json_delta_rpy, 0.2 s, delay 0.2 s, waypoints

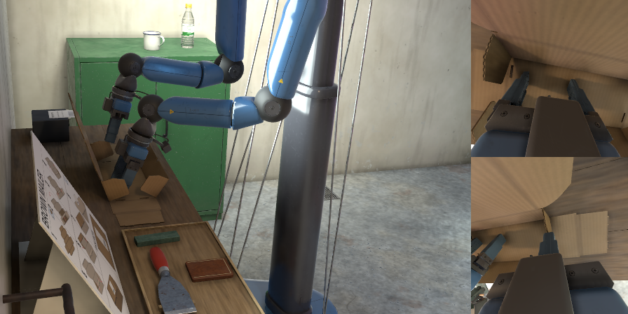R 443 -206 75, 31 6 -95, -14 -98 -11, 0. L 477 -9 19, 38 -6 -92, -15 -99 0, 80. Base. Camera 943 1462 708, -45 -81 -37, -88 46 6

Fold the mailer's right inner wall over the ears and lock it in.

{"right": {"position": {"x": -25.5, "y": -81.3, "z": -12.1}, "rotation": {"roll": -1.0, "pitch": 4.5, "yaw": 0.0}}, "left": {"position": {"x": 0.2, "y": -0.2, "z": -12.9}, "rotation": {"roll": -0.2, "pitch": 0.5, "yaw": -0.4}}, "base": {"forward": -0.1, "left": -0.2, "turn_left": 0.0}}
